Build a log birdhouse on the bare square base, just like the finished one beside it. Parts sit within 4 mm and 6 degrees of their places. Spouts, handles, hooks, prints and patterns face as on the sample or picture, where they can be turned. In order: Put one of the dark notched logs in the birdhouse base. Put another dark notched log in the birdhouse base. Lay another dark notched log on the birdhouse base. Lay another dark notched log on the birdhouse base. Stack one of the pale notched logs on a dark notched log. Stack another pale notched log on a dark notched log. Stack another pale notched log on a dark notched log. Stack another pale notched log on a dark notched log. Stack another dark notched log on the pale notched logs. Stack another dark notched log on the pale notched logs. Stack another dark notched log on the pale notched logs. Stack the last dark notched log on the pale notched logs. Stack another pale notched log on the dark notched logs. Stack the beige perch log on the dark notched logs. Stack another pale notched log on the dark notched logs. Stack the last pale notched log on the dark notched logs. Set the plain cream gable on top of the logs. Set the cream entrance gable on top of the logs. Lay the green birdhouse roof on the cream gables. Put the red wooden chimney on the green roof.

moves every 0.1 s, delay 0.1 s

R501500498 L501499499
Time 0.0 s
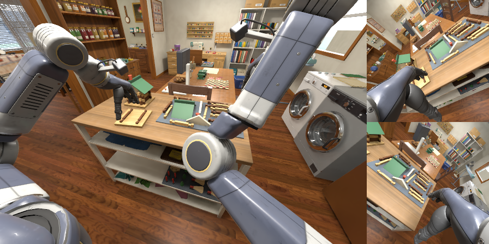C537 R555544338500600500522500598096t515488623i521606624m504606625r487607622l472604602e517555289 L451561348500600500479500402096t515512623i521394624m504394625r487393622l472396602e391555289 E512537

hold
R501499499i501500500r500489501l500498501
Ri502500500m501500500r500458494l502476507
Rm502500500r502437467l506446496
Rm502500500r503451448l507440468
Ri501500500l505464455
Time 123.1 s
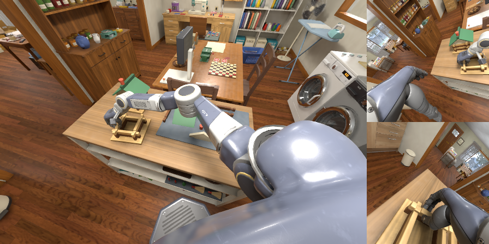C552 R408642355493600502401493516011t515533624i524559625m506560625r490542556l478542551e509573329 L385555288500600500547500412096t515512623i521394624m504394625r487393622l472396602e376558213 E472551

Rt500499500i500499500m500499500
Rt500498500i500501500m500501500
Rt500498500i500503500m500503500
Rt500497500i500504500m500504500
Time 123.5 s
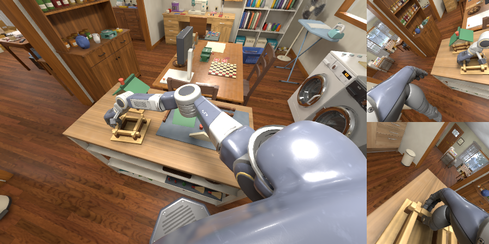C552 R408642355493600502401493516014t515531625i524560625m506560626r490542556l478542551e509573329 L385555288500600500547500412096t515512623i521394624m504394625r487393622l472396602e376558213 E472551

Ri500504500m500504500
Ri500502500r500500503l500499503
Rm500502500r500499504
Ri500501501r500497504l501498506
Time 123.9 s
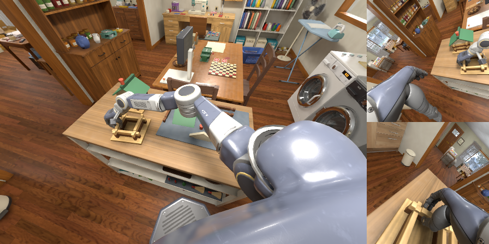C552 R408642355493600502401493516021t514528625i524564625m506565626r490542557l478541551e509573329 L385555288500600500547500412096t515512623i521394624m504394625r487393622l472396602e376558213 E472551

Rr500499505l500499503
R502495499i500501500r500499504l500500503
R502489499r500500504l500500502
R504481500r500500502
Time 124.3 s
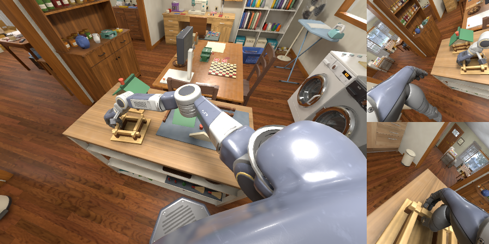C552 R408642355493600502401493516022t514528625i524566626m506566626r490540563l478540556e509573329 L385555288500600500547500412096t515512623i521394624m504394625r487393622l472396602e376557213 E472551

R508472501r500500502l500500501
R516467504500502500500l501500501
R527469507500504500500e527474513
R537475510500506500500e535474514
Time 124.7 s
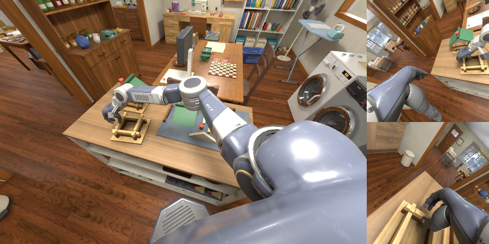C552 R410633355493600503402493516023t514528625i524566625m506566626r490540565l478540558e515566332 L385555288500600500547500412096t515512623i521394624m504394625r487393622l472396602e376558213 E472551

R545481512500509500500l500499501e539475512
R550488513499512500500e542475508
R551492514499515500500
R552496513499516500500
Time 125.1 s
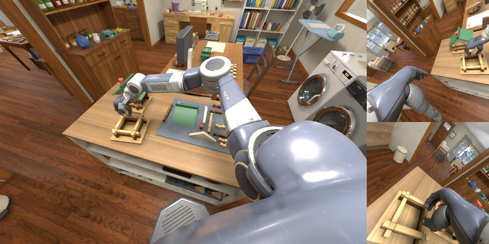C552 R429622361493600504405492530023t514528625i524566625m506566626r490540566l479539559e532553337 L385555288500600500547500412096t515512623i521394624m504394625r487393622l472396602e376557213 E472551

R552498514500516500500e535476498
R553499514500516500500e533476495
R553500514499516500500e531479493
R553500514499516499500e532485492
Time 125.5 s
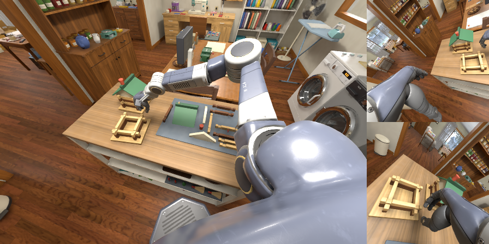C552 R452621367494600505415492552023t514528625i524566625m506566626r490540566l479539560e549542336 L384555288500600500547500412096t515512623i521394624m504394625r487393622l472396602e375557213 E472551

R552500514500516499500e537502494
R552500514500516500500e543517494
R552500514500516500500e546524491
R552499514500516500500
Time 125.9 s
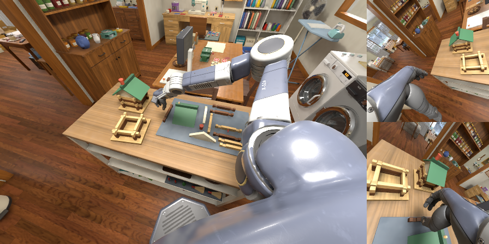C552 R475622374495600506430493571023t514528625i524566625m506566626r490540566l479539560e566541333 L384555288500600500547500412096t515512623i521394624m504394625r487393622l472396602e375558213 E472551

R552499514500516500500
R552499514500515500500e533510484
R552500514500515500500
R552500514500516500500
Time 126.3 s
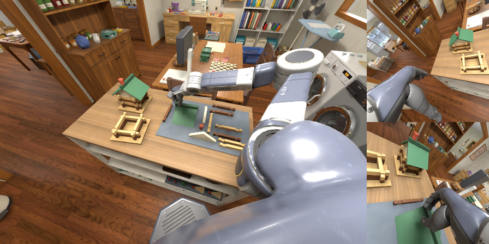C552 R495621380496600507447492585023t514528625i524566625m506566626r490540566l479539560e583546326 L384555288500600500547500412096t515512623i521394624m504394625r487393622l472396602e375557213 E472551

R552500515500516500500
R551500514499516500500e517497485
R551499514500516499500e514495486
R552499514500516499500e514498486
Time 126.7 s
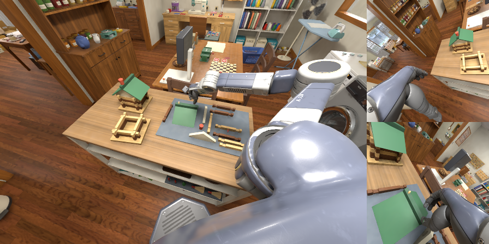C552 R521622387498600507472493596023t514528625i524566625m506566626r490540566l479539560e594548318 L384555288500600500547500412096t515512623i521394624m504394625r487393622l472396602e375557213 E472551

R552501514500516500500e512499487
R552503514500516500500e511500488
R552504514500516500500e510505490
R551507514500516500500e508506492
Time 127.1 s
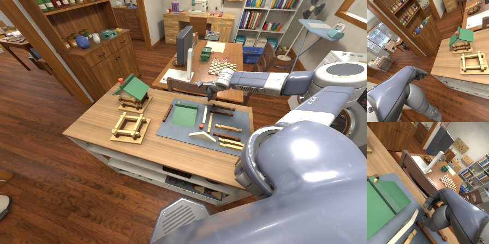C552 R541622393500600507493493600023t514528625i524566625m506566626r490540566l479539560e600547311 L384555288500600500547500412096t515512623i521394624m504394625r487393622l472396602e375557213 E472551

R550510514500515500500e505507495
R547514513500514500500e504510497
R543517512500512500500e503514499
R537522510501508499500e502517500
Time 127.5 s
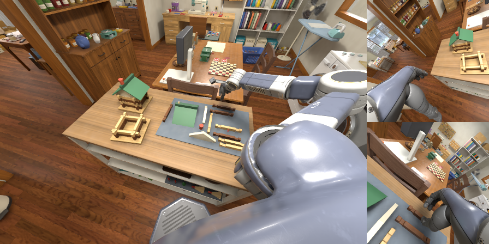C552 R566627400501600506519494598023t514528625i524566625m506566626r490540566l479539560e603550308 L384555289500600500547500412096t515512623i521394624m504394625r487393622l472396602e375557213 E472551

R529526507501505499500e500518502
R520528505500504500500e498519504
R511528502e496520505
R505524501e497516503
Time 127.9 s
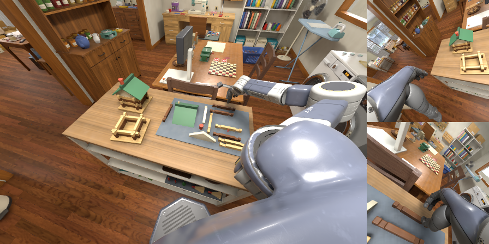C552 R580638403502600506529494596023t514528625i524566625m506566626r490540566l479539560e603558309 L384555288500600500547500412096t515512623i521394624m504394625r487393622l472396602e375557213 E472551

R502516500
R500508499
R500503498
hold
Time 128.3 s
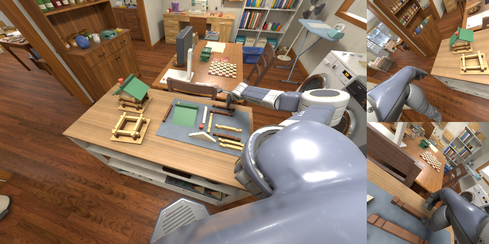C552 R581647404502600506529494595023t514528625i524566625m506566626r490540566l479539560e602564310 L384555288500600500547500412096t515512623i521394624m504394625r487393622l472396602e375558213 E472551

hold
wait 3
R499498499
hold
R499499499
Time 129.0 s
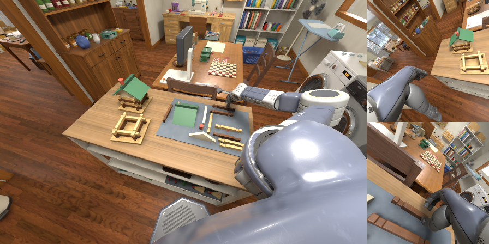C552 R581647404502600506529493595023t514528625i524566625m506566626r490540566l479539560e602564310 L384555288500600500547500412096t515512623i521394624m504394625r487393622l472396602e375558213 E472551

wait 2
R500502499
R500506499501501499500
R500509498
R500511498
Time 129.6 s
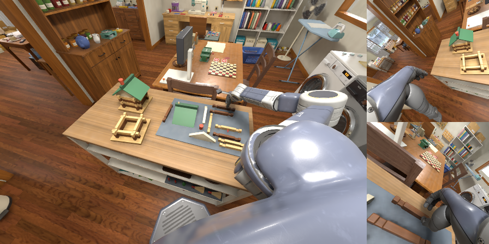C552 R581648404502600507530493595023t514528625i524566625m506566626r490540566l479539560e602565310 L384555288500600500547500412096t515512623i521394624m504394625r487393622l472396602e375558213 E472551

R500510499
R500508499
R500505499
R500503499
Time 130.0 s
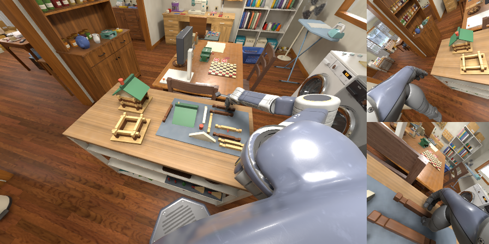C552 R581653404503600507530492595023t514528625i524566625m506566626r490540566l479539560e601568310 L384555288500600500547500412096t515512623i521394624m504394625r487393622l472396602e375558213 E472551

R500501499
hold
hold
Rt501506500i500495500m500494500
hold
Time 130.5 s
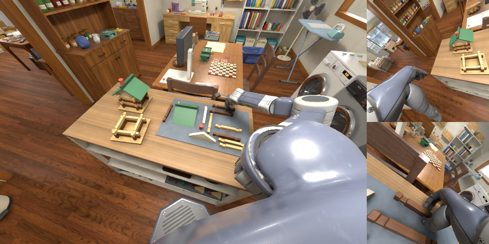C552 R581654404503600507530492595022t514528625i524566625m506566626r490540566l479539560e601569310 L384555288500600500547500412096t515512623i521394624m504394625r487393622l472396602e375558213 E472551

Rt500506500i500495500m500494500
Rt500501500i500495500m500499500
Rt500503499i500499500m500498499
Rt501509497i499498499m500495498r500500499l500501499
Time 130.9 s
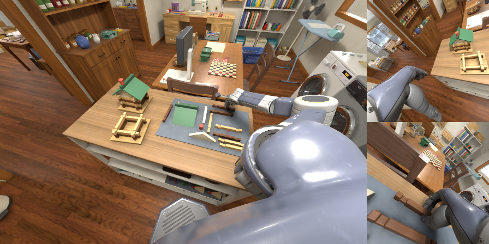C552 R581654404503600507530492595014t515532625i524560626m507561626r490540566l479539560e601569310 L384555288500600500547500412096t515512623i521394624m504394625r487393622l472396602e375558213 E472551

Rt501515495i499495498m499493497r500500497l501500497
Rt502517494i499493497m499491496l501500497
R500495499t501516495i499492497r500500497l501501497
R500489499r500500497l501500497e500491502
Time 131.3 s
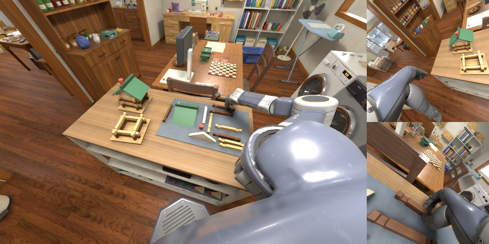C552 R581654404503600507530492595011t515534624i524561625m506560626r490540563l479539557e601569310 L384555288500600500547500412096t515512623i521394624m504394625r487393622l472396602e375558213 E472551

R499479499r500500497l500500498e502485500
R497468498r500500497l500500498e504479497
R493461497e504476497
R488460496r500501497l500501498e501476499
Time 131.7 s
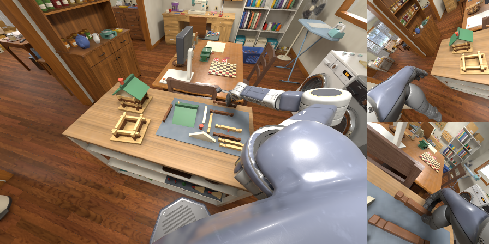C552 R580645404503600507530492595011t515534624i524560625m506560625r490540560l479539554e602563309 L384555288500600500547500412096t515512623i521394624m504394625r487393622l472396602e375557213 E472551

R481463495e499477500
R473466493500499500500e496479503
R464470492499498500500r499501499l500501499e492482507
R458474491e489483510
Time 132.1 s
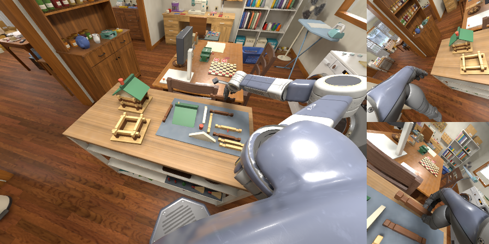C552 R570627401503600507529492595011t515534624i524560625m506560625r491541557l479540552e602553309 L384555289500600500547500412096t515512623i521394624m504394625r487393622l472396602e375558213 E472551

R453479490500498501500e486486513
R450483489r500501499l500501499e483490516
R448487488500498500500e479492519
R447491488e475496522
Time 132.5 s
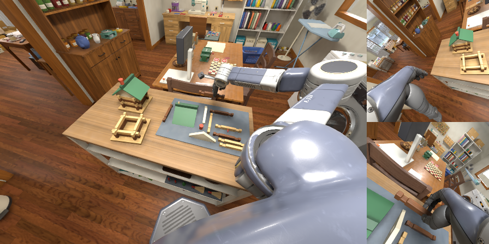C552 R549619397502600507527493596011t515534624i524560625m506560625r490542556l478542551e597546314 L384555289500600500547500412096t515512623i521394624m504394625r487393622l472396602e375557213 E472551

R447494488499498500500e474500522
R446496488e470501523
R446498488500498500500e466501523
R447499488e463502522
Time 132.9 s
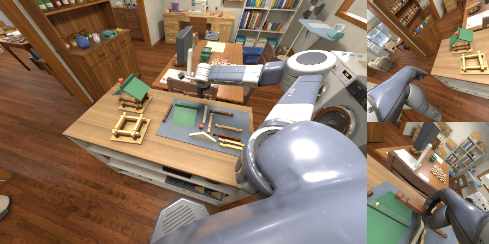C552 R525617393502600506524493597011t515534624i524560625m506560625r490542556l478542551e585545324 L384555288500600500547500412096t515512623i521394624m504394625r487393622l472396602e375557213 E472551

R447500487500499500500e462504520
R446499487500498501500e460505518
R447499488e457505516
R447500488499498500500e454507514
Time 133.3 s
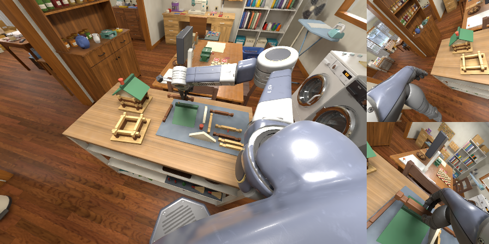C552 R501617388502600507522493597011t515534624i524560625m506560625r490542556l478542551e569546333 L384555288500600500547500412096t515512623i521394624m504394625r487393622l472396602e375557213 E472551

R447500488e452508511
R447499488500498500500e452506507
R447499488e451507504
R447499488500498501500e451509501
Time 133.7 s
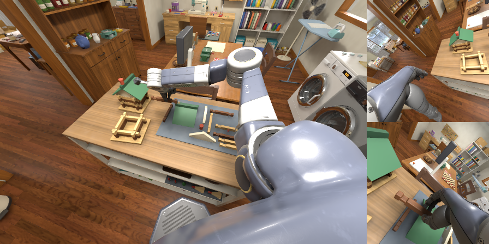C552 R477617383502600506519494598011t515534624i524560625m506560625r490542556l478542551e549548337 L384555288500600500547500412096t515512623i521394624m504394625r487393622l472396602e375557213 E472551

R447500488e449509497
R448500488501498500500e449509493
R448502488501498500500e448508488
R448505488
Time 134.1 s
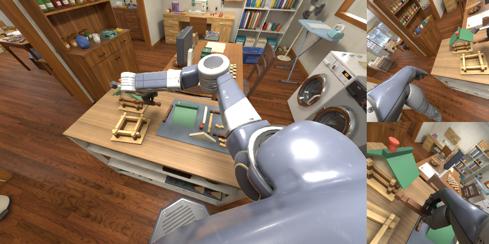C552 R453618378502600506517494598011t515534624i524560625m506560625r490542556l478542551e527552336 L384556288500600500547500412096t515512623i521394624m504394625r487393622l472396602e376558212 E472551

R451510489500499501500
R458515490
R470520493
R483525496
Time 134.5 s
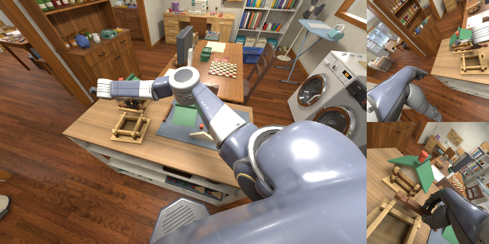C552 R432622374502600505516494599011t515534624i524560625m506560625r490542556l478542551e506558328 L385555288500600500547500412096t515512623i521394624m504394625r487393622l472396602e376557213 E472551

R493523498
R499516499e492508494
R501509500
R501503499500499500500
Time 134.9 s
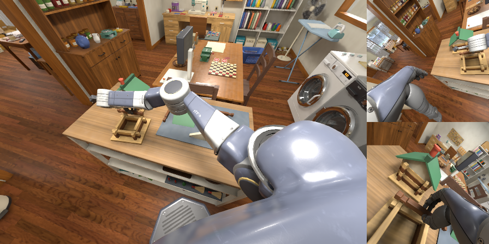C552 R429632374501600506516494599011t515534624i524560625m506560625r490542556l478542551e499564324 L385555288500600500547500412096t515512623i521394624m504394625r487393622l472396602e376557213 E472551

hold
hold
hold
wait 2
R503499500
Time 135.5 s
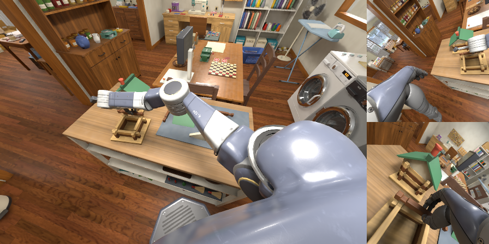C552 R428632373501600506515494599011t515534624i524560625m506560625r490542556l478542551e499565323 L385555288500600500547500412096t515512623i521394624m504394625r487393622l472396602e376557213 E472551

R504499500
hold
hold
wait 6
R501502498500499500500
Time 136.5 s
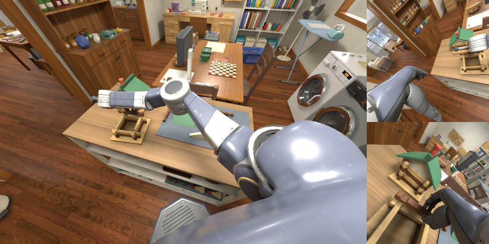C552 R429632374501600506515494599011t515534624i524560625m506560625r490542556l478542551e500565324 L385555288500600500547500412096t515512623i521394624m504394625r487393622l472396602e376557213 E472551

R501506498501498500500
R501509498501498501500
R502510499500499501500
R502509499t500515495r500501500
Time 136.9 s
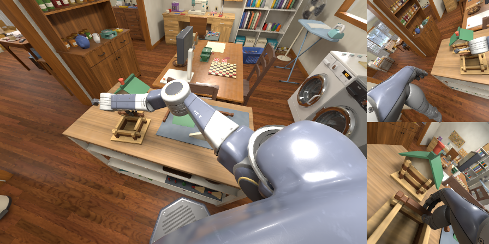C552 R429636373501600506513494599011t515534624i524560625m506560625r490542556l478542551e500566324 L385555288500600500547500412096t515512623i521394624m504394625r487393622l472396602e376557213 E472551

R501507499
R501505499
R502503499
R502501499
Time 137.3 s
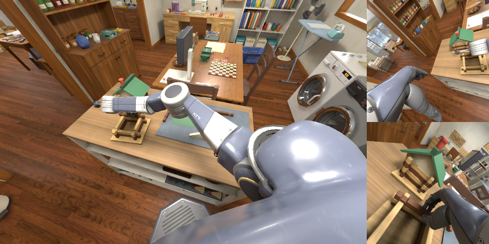C552 R429639373501600506513494599011t515534624i524560625m506560625r490543556l478542551e499568323 L385555288500600500547500412096t515512623i521394624m504394625r487393622l472396602e376557213 E472551

R502500500
hold
hold
Rt500512496i499494498m500494497
Rt500504499i500498499m500498499
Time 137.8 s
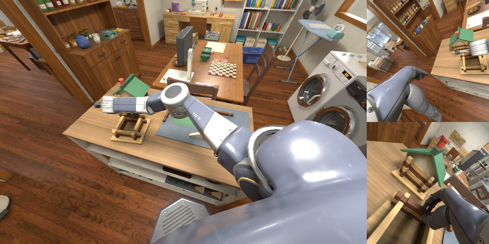C552 R429639373501600506513494599011t515534624i524560625m506560625r490543556l478542551e499569323 L385555288500600500547500412096t515512623i521394624m504394625r487393622l472396602e376557213 E472551

Rt500499500i500501500m500501500
Rt500498500i500502500m500502500
Rt500497500i500503500m500503500
Rt500496500i500504500m500504500
Rt500497500i500502500
Rt500498500i500501500m500502500r500498503l500499501
